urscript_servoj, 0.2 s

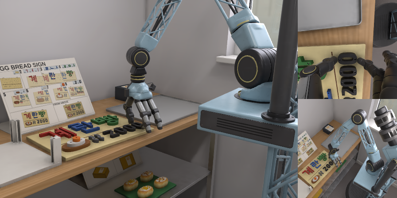R joints 26 36 40 131 -51 30 -112, 535 64 41, 0 -2 -100, -97 23 0, 59, tips 0 -42 176, 30 108 169, 0 40 178, -30 107 169. Torso joints 531. Camera -266 1140 490, 55 -80 -25, -82 -58 3
servoj([0.4468, 0.6284, 0.6898, 2.2801, -0.8851, 0.5291, -1.9509])
rq_move(157)
set_thumb([0.000, -0.042, 0.176])
set_index([0.030, 0.108, 0.169])
set_middle([0.000, 0.040, 0.178])
set_ring([-0.030, 0.107, 0.169])
set_torso([0.531])

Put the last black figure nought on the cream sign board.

servoj([0.4611, 0.6167, 0.7074, 2.2803, -0.8666, 0.5410, -1.9667])
rq_move(146)
set_thumb([0.000, -0.046, 0.176])
set_index([0.030, 0.111, 0.167])
set_middle([0.000, 0.043, 0.178])
set_ring([-0.030, 0.110, 0.168])
